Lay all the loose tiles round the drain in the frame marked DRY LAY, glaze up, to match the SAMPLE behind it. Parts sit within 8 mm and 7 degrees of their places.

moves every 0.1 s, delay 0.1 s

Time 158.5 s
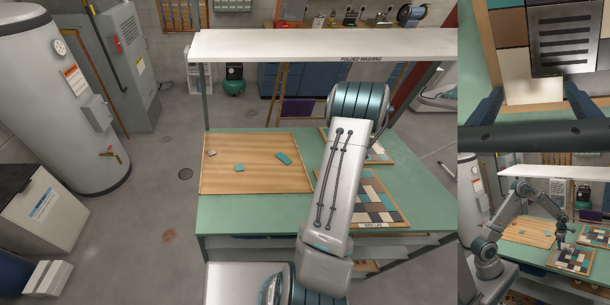C546 R611671380500600500502500400083e566550336

R490483508500496500500
R482484514500492500500
R474486520500488500500
R466490525500486500500
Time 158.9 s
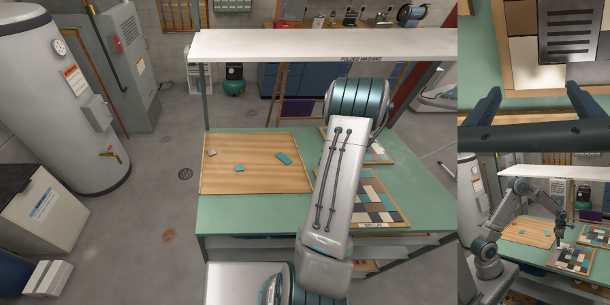C546 R607664383500600500508500400088e563547334

R461494529500485500500
R459497531500485500500
R458499531500485500500
R460501530500485500500
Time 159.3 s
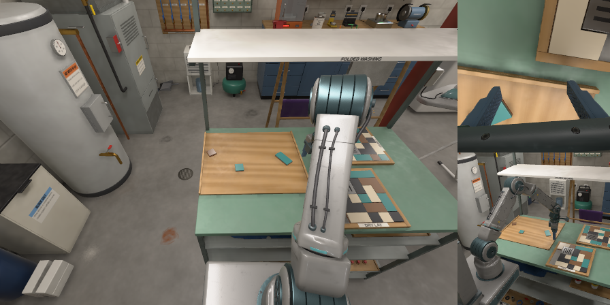C546 R592661395500600500529500404088e556548336

R464502528500485500500
R470504524500486500500
R476504519500487500500
R483504513500490500500
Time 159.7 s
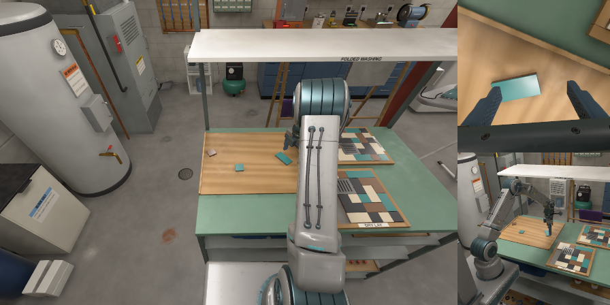C546 R577662407500600499549499413088e550552341

R489503508501493500500
R494503504
R498502501500499500500
hold
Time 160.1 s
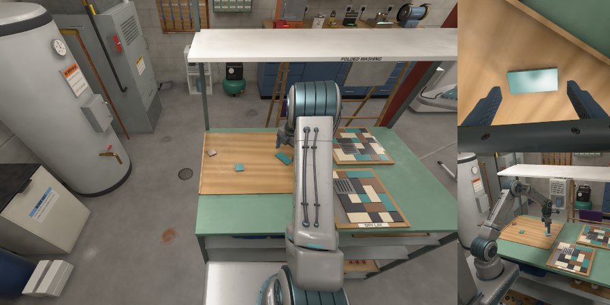C546 R571663411500600500558500418088e548554343

hold
hold
R500507500
R500515500
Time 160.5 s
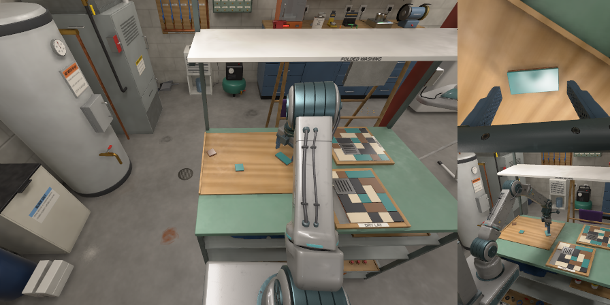C546 R571664411500600500558499418088e548555343

R500517500
R500514500
R500509499
R500505499
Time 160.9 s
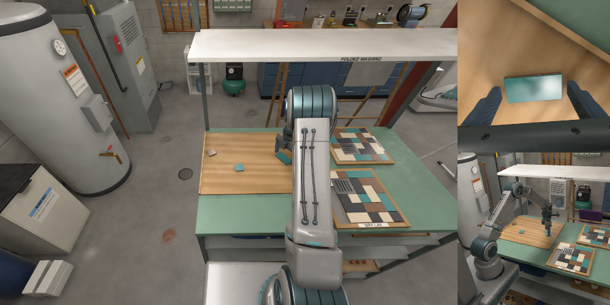C546 R571670411500600499558499418088e548558345

R500502500
hold
hold
R500499500500500500460
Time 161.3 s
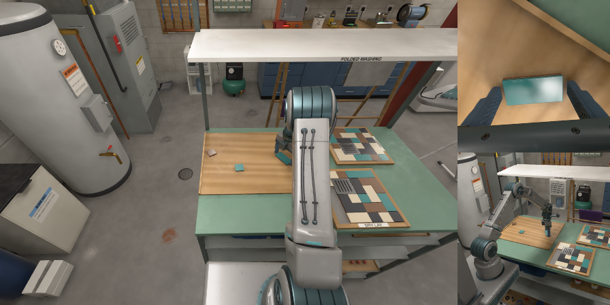C546 R571671411500600500558499418088e548558345

R500499500500500500460
R500500500500500500460
R500500500500500500490
R500499500500500500490
R500494500500500500490
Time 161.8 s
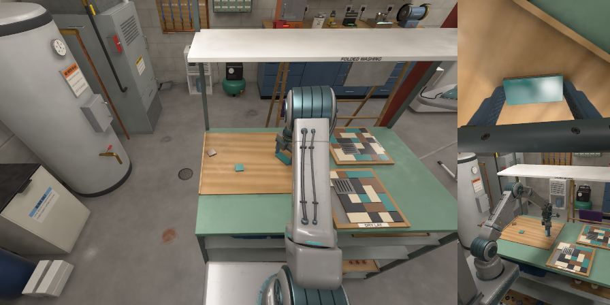C546 R571671411500600500558499418078e548558345

R501487499
R506483492500502500500
R512483485500505500500
R519485476500509500500
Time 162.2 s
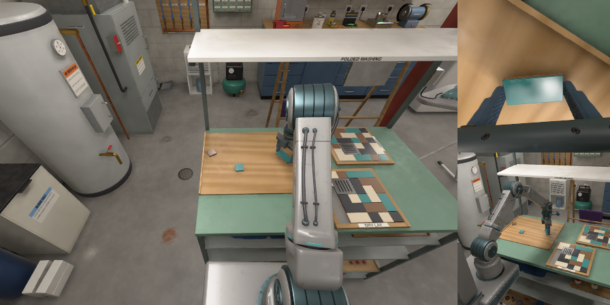C546 R572667409500600500557499418078e549555343

R525488469500512500500
R530492462500513500500
R533495459500512500500
R535497457499512500500
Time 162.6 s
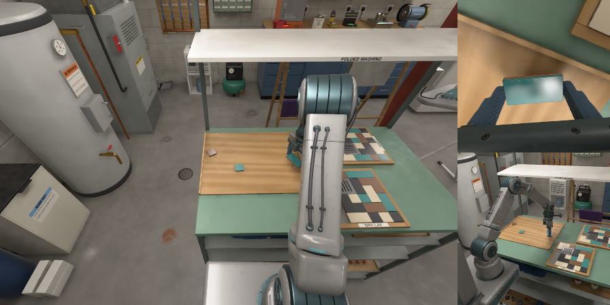C546 R582662397500600500544500410078e552547336

R535498457499512500500
R534500457500513500500
R533500457500513500500
R531501460500512500500
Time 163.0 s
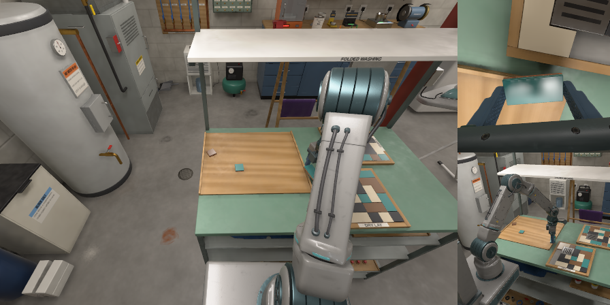C546 R596661379500600500527500404078e558541329

R529503465499512500500
R523504472499511500500
R517504478500510500500
R511503486500507500500
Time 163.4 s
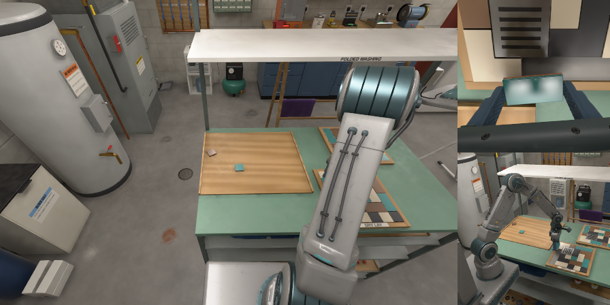C546 R608662364500600499510499400078e564539324

R507503491500504500500
R503502496
R501501499500501500500
R500500500
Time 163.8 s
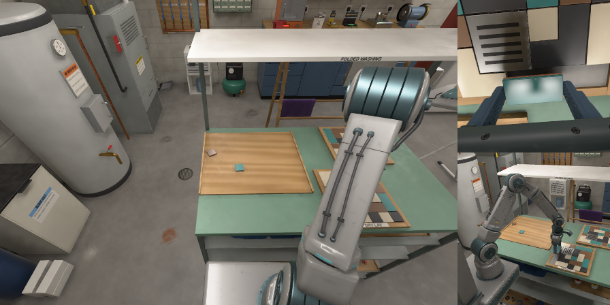C546 R611664359500600500503500400078e566539323

hold
R500501500
R500505500
R500510500
